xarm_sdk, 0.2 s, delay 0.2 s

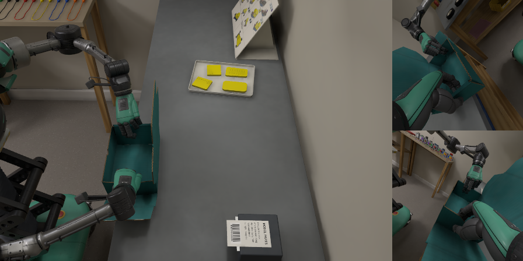R 534 -127 41, -15 23 -96, -2 97 23, 0, tips 14 44 123, 23 57 125, 7 55 126, -9 31 78, -19 32 68. L 526 113 52, 20 10 -97, -9 99 8, 15, tips 15 -37 123, 24 -67 125, 6 -67 125, -9 -41 58, -21 -40 53. Base. Camera 786 -731 973, -3 68 -73, 100 3 -1
right.set_servo_cartesian([534.1, -126.9, 41.5, 166.3, -8.0, -176.7])
right.set_gripper_position(0)
right.move_thumb(14.5, 44.1, 123.3)
right.move_index(23.3, 56.7, 125.5)
right.move_middle(6.6, 55.2, 126.4)
right.move_ring(-9.4, 30.8, 78.1)
right.move_little(-18.7, 32.3, 68.4)
left.set_servo_cartesian([526.1, 112.7, 52.0, 175.3, 12.0, -175.6])
left.set_gripper_position(129)
left.move_thumb(14.9, -37.4, 123.3)
left.move_index(23.7, -67.0, 124.9)
left.move_middle(5.8, -66.7, 124.7)
left.move_ring(-9.4, -41.0, 57.7)
left.move_little(-21.3, -40.4, 52.8)
base.move(0.0, 0.0, 0.0)

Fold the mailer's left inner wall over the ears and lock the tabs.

right.set_servo_cartesian([533.9, -127.0, 29.1, 166.9, -9.9, -176.5])
right.set_gripper_position(4)
right.move_thumb(19.0, 70.9, 109.8)
right.move_index(20.7, 42.4, 120.4)
right.move_middle(6.0, 42.6, 120.1)
right.move_ring(-8.6, 31.8, 81.3)
right.move_little(-18.3, 32.3, 68.3)
left.set_servo_cartesian([529.0, 114.3, 49.2, 190.3, 11.9, -175.6])
left.set_gripper_position(3)
left.move_thumb(18.1, -63.6, 110.7)
left.move_index(21.7, -53.0, 120.3)
left.move_middle(5.3, -53.9, 119.7)
left.move_ring(-10.4, -41.9, 55.9)
left.move_little(-21.4, -41.7, 50.7)
